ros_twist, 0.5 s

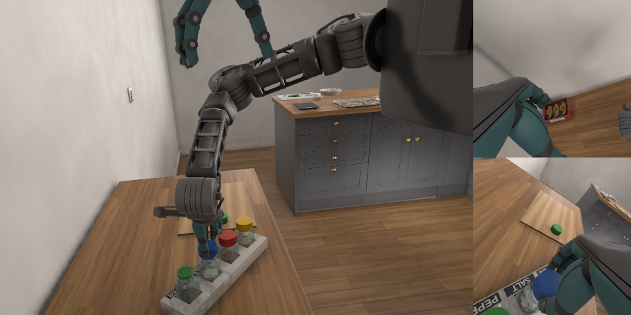R 441 -293 117, 0 -1 -100, -50 -87 0, 39, tips 15 21 124, 24 75 125, 6 74 125, -10 43 55. L 455 -59 573, 0 0 -100, -100 0 0, 96, tips 15 12 123, 21 -106 124, 4 -106 125, -13 -107 122. Base. Camera 639 349 591, -39 -85 -35, -90 43 -6

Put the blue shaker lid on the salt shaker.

right_twist: {linear: {x: 0.000, y: 0.000, z: -0.024}, angular: {x: 0.00, y: 0.00, z: 0.00}}
right_gripper: {position: 0.024}
right_thumb: {thumb_x: 0.000, thumb_y: 0.000, thumb_z: 0.000}
right_index: {index_x: 0.000, index_y: 0.000, index_z: 0.000}
right_middle: {middle_x: 0.000, middle_y: 0.000, middle_z: 0.000}
right_ring: {ring_x: 0.000, ring_y: 0.000, ring_z: 0.000}
left_twist: {linear: {x: 0.000, y: 0.000, z: 0.000}, angular: {x: 0.00, y: 0.00, z: 0.00}}
left_gripper: {position: 0.096}
left_thumb: {thumb_x: 0.000, thumb_y: 0.000, thumb_z: 0.000}
left_index: {index_x: 0.000, index_y: 0.000, index_z: 0.000}
left_middle: {middle_x: 0.000, middle_y: 0.000, middle_z: 0.000}
left_ring: {ring_x: 0.000, ring_y: 0.000, ring_z: 0.000}
cmd_vel: {linear: {x: 0.000, y: 0.000}, angular: {z: 0.000}}
